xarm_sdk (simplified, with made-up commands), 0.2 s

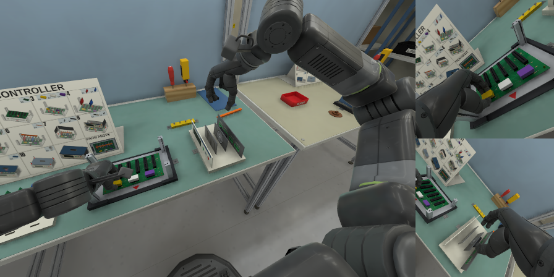R 442 -220 271, 0 0 -100, 94 34 0, 46, tips 15 16 124, 24 77 125, 6 78 125, -10 40 66, -21 40 60. L 444 148 41, 9 0 -100, -100 -1 -9, 11, tips 15 -34 124, 23 -60 125, 6 -60 125, -10 -40 62, -21 -39 56. Base. Camera 99 -33 503, 65 -29 -70, -38 -92 2
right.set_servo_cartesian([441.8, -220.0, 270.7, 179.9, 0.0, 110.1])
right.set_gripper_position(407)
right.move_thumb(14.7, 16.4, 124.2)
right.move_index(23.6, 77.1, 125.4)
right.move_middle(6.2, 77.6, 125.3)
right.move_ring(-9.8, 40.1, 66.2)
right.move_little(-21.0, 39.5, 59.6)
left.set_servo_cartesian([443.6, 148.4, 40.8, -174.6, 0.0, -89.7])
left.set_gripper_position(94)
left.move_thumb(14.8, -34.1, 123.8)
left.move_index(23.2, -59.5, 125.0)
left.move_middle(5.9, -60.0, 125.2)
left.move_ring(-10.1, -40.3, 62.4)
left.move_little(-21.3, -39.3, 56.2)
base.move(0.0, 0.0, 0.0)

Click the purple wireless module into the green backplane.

right.set_servo_cartesian([440.9, -220.1, 271.0, 179.9, -0.1, 110.1])
right.set_gripper_position(404)
right.move_thumb(14.7, 16.7, 124.2)
right.move_index(23.6, 77.0, 125.4)
right.move_middle(6.1, 77.8, 125.3)
right.move_ring(-9.9, 40.1, 65.7)
right.move_little(-20.8, 39.5, 59.8)
left.set_servo_cartesian([442.6, 148.2, 30.3, -174.8, 0.0, -89.6])
left.set_gripper_position(0)
left.move_thumb(17.2, -54.6, 116.4)
left.move_index(21.4, -48.7, 121.1)
left.move_middle(5.3, -49.1, 120.5)
left.move_ring(-10.1, -40.3, 60.0)
left.move_little(-20.4, -40.3, 54.9)
base.move(0.0, 0.1, 0.0)
